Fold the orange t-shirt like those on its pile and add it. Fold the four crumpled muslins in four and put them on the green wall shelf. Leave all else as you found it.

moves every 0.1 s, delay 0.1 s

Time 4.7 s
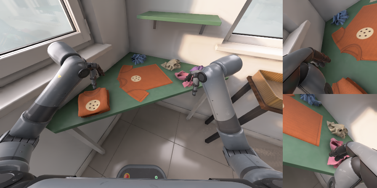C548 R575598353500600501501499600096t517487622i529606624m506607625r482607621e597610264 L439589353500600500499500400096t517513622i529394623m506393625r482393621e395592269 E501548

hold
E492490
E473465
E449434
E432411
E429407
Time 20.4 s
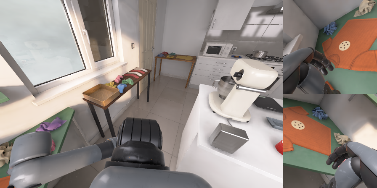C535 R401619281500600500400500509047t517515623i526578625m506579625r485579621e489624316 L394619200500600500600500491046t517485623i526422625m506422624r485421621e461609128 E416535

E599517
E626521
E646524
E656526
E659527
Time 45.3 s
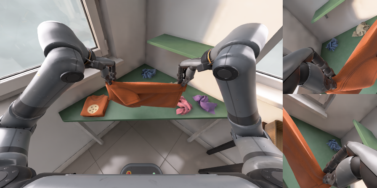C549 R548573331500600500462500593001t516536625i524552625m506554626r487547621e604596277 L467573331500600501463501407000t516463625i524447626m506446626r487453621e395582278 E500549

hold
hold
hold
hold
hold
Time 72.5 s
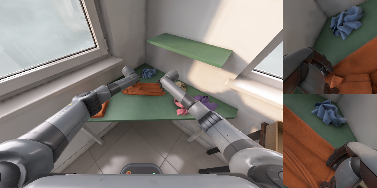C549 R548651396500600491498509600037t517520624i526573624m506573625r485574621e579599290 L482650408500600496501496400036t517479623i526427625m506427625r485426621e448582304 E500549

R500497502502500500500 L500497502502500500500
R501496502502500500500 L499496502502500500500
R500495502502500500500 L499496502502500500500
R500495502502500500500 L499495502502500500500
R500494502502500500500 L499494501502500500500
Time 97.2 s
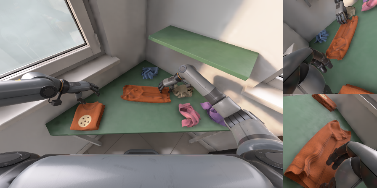C555 R549649361499600500400499506043t517517623i526576625m506577624r485577621e601594279 L431615320500600500430500429062t517493623i527414625m506414625r484414621e383518235 E500554

R500504500
hold
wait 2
R500500500
R500502500
R500503500
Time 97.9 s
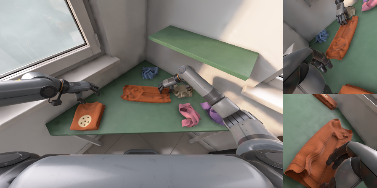C555 R549650361500600500400499506043t517517623i526576625m506577624r485577621e601595278 L431615320500600500430500429062t517493623i527414625m506414625r484414621e383518235 E500554

R500504500
R500504500
R500504500
R500504500
R500504500
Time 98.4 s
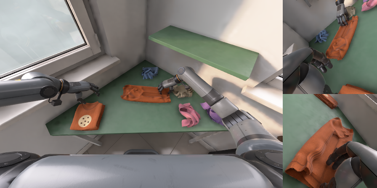C554 R549652361499600500400499506043t517517623i526576625m506577624r485577621e601595279 L431615320500600500430500429062t517493623i527414625m506414625r484414621e383518236 E500554

R500504500
hold
hold
Rt499500500i500501500
Rm500501501
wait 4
Rt499505500i500495500m500495500r500495500
Rt500505500
Rm500495500r500495500
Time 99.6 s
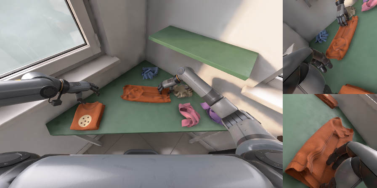C554 R549652361500600501400500506041t517518623i526575625m506575625r485575621e601595279 L431615320500600500430501429062t517493623i527414625m506414625r484414621e383518236 E500554

Rt500504500i500495500m500495500r500495500
R500505499t500504500i500495500m500495500r500495500
R500504499t500504500m500495500r500495500
Rt500505500i500495500m500495500r500495500
Rt500505500i500495500m500495500r500495500
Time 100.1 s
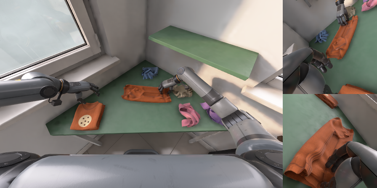C554 R549652361500600501400500506031t516520624i525568625m506568625r486567621e601595279 L431614320500600500430501429062t517493623i527414625m506414625r484414621e383518236 E500554

Rt500506500i500495500m500495500r500495500
Rt500506500i500495500m500495500r500495500
Rt500507500i500495500m500495500r500495500
Rt501507500i500495500m500495500r500495500
Rt501507500i499494500m500495500r500495500
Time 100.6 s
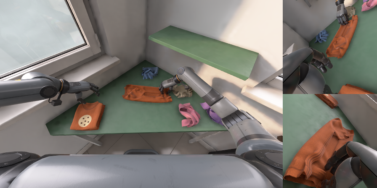C554 R549652361500600501400500506019t516525624i525561625m506560625r486560621e601595279 L431614320500600500430501429062t517493623i527414625m506414625r484414621e383518236 E500554

Rt501508500i499494500m500495500r500495500
Rt500508500i499494500m500494500r500495500
Ri499494499m500494499r500495500
Rt500503499i499493499m500494500r500494500
R500504499i499494499m500494500r500495500
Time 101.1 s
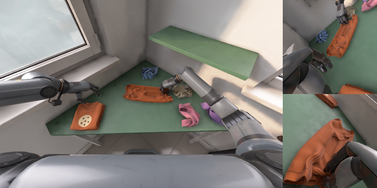C554 R549652362500600501400500506007t516530625i524553625m506553625r487552621e601595279 L431614320500600500430501429062t517493623i527414625m506414625r484414621e383518236 E500554

Rm500494500
Rt502518496i499494498m500497498
Rt503529491i499489495m500495496
Rt505537486i499484493m500493495
R501504500i499483492
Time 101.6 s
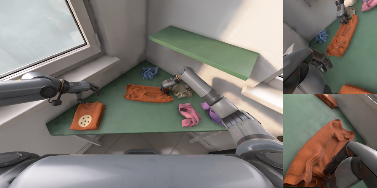C554 R549652361500600501400500506003t516532624i524551625m506551625r487548621e601595279 L431614320500600500430501429062t517493623i527414625m506414625r484414621e383518236 E500554

Rm500491495
Rt505533486
hold
hold
R500505499m500490495
hold
R500504500t505533486
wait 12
R500499500501500502500
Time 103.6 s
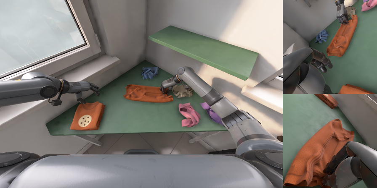C554 R549652361500600501400500506002t516533624i524551625m506552625r487549621e600595279 L431614320500600500430501429062t517493623i527414625m506414625r484414621e383518236 E500554

R500497499501500505500
R500493499502501509500
R499488499503501511500
R496483499504501511500
R494483499504502511500
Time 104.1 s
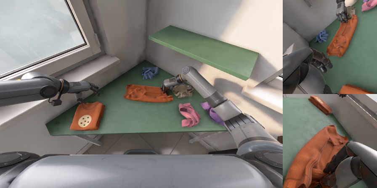C555 R547647361484599506402484507002t516534624i524552625m506552625r487548621e603597274 L431614320500600500430500429062t517493623i527414625m506414625r484414621e383518235 E500554

R493485500504502510500
R491487500504502509500
R487488501503502508500
R485490500503502506500
R482491500503502506500
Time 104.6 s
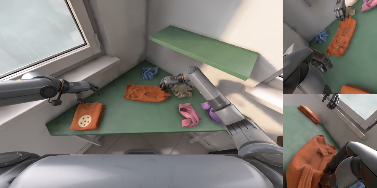C555 R541640361470594513406468509001t515534624i524552625m506553626r487548621e603600270 L431614320500600500430500429062t517493623i527414625m506414625r484414621e383518235 E500554

R481491501503502505500
R482492501503502503500
R481493501502502502500
R481494501501502501500
R481494502501501499500
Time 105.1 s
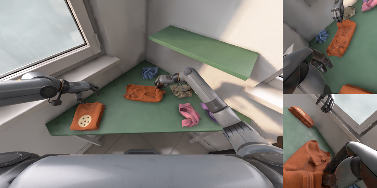C555 R531635362465592518408463511001t515535624i524552625m506553626r487548621e601602270 L431615320500600500430500429062t517493623i527414625m506414625r484414621e383518235 E500554

R481495501501501498500
R480494502501501497500
R480495501500501496500
R480495502500501496500
R480498502500501495500
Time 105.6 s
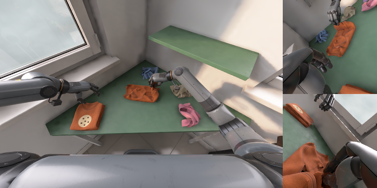C555 R520633363471594519406468513001t515535624i524552625m506553626r487548621e597602274 L431615320500600500430500429062t517493623i527414625m506414625r484414621e383518235 E500554

R480499502500500494500
R480500502499500493500
R480501502498500491500
R480503502497499489500
R479505502497499487500
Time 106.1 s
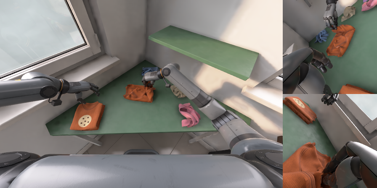C555 R510633364486598516402484513001t515534624i524552625m506553626r487548621e591599283 L431614320500600500430500429062t517493623i527414625m506414625r484414621e383518235 E500554

R479505503497499487500
R479506503497499486500
R481506502497499486500
R481507502496499487500
R481509502495499488500
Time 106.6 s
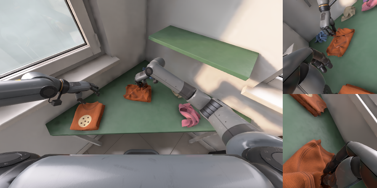C555 R500637365511599509401510511001t515535624i524551625m506553626r487548621e578594294 L431615320500600500430500429062t517493623i527414625m506414625r484414621e383518235 E500554

R482509503495499489500
R483509502496499489500
R486508501496499490500
R490507501497499493500
R493505501498499495500
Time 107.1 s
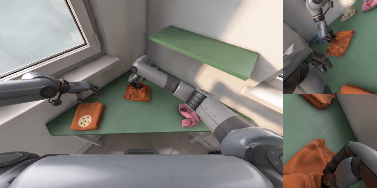C555 R492642366529596501405529508001t515535624i524551625m506552626r487548621e563588301 L431615320500600500430500429062t517493623i527414625m506414625r484414621e384518235 E500554

R496502500
Ri498481492
hold
hold
Rt505533486m500489494
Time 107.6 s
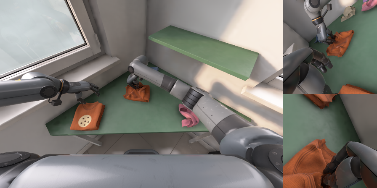C555 R491642366531595501405531507000t515535624i524550625m506552625r487548621e561587302 L431615320500600500430500429062t517493623i527414625m506414625r484414621e383518235 E500554

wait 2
R498501500
R496501500500500499500
R494501500
R492502501500500499500
R491502501500500498500
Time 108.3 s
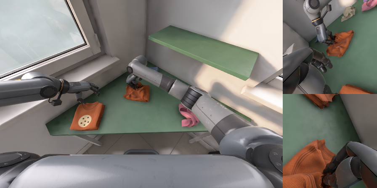C555 R489643366532595501405532507000t514535624i524550625m506552625r487548621e558587302 L431615320500600500430500429062t517493623i527414625m506414625r484414621e383518235 E500554

R491502500
R493502500500501499500
R494501500
hold
R499500500
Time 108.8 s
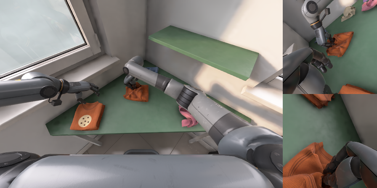C555 R486644366534594500406534508000t514535624i524550625m506552625r487548621e554586303 L431615320500600500430500429062t517493623i527414625m506414625r484414621e383518235 E500554

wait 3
R497501499500499501500t506529488i499484493m500491495r500501500
R495501499501499502500t504513495i500499499m500502498r499511501
R494501499501500503500t502492500i502518502m500517501r498521501
R494501499500500503500t502483500i502522499m500520499r498522501
R493500499500500503500t501480500i502521498m500518499r499513499
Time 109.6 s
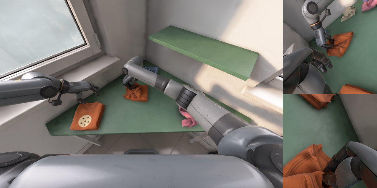C555 R483644366531595501405531508011t516534623i525560626m506562626r486562622e553587302 L431615320500600500430500429062t517493623i527414625m506414625r484414621e383518235 E500554

R493500500500500503500t500488500i501512498r499508499
R493500500500500503500t500496500i500504500m500503500r500505499
R493500499501500503500
R492499499501500503500t500501500
R491499499500500504500
